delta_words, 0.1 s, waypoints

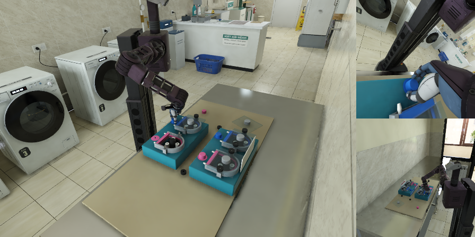R -48 605 921, 0 100 0, -25 0 97, 29, tips 12 18 104, 19 60 105, 5 60 105, -8 34 56, -18 33 50. Base. Camera 691, -2 55 84, 100 5 0

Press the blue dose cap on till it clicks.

R right 0 tipaway 0 close 20t500504500i500494500m500495500r500500500l500500499 B500500500
